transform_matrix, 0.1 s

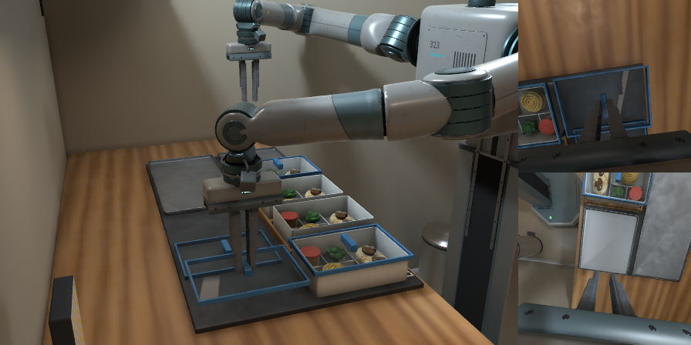R 437 -506 1050, 0 0 -100, 99 -16 0, 22. L 771 182 913, 0 0 -100, 99 -15 0, 13. Base. Camera 1098 928 1399, -40 -84 -35, -90 44 -2
right matrix: 0.158 0.987 -0.002 0.437 0.987 -0.158 -0.004 -0.506 -0.004 -0.001 -1.000 1.050; gripper: 0.022
left matrix: 0.151 0.989 -0.001 0.771 0.989 -0.151 0.002 0.182 0.002 -0.002 -1.000 0.913; gripper: 0.013
base: 0.000 0.000 0.000

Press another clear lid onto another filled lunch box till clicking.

right matrix: 0.159 0.987 -0.001 0.437 0.987 -0.159 -0.005 -0.506 -0.005 0.000 -1.000 1.050
left matrix: 0.151 0.988 -0.004 0.747 0.989 -0.151 0.002 0.170 0.002 -0.004 -1.000 0.953; gripper: 0.010
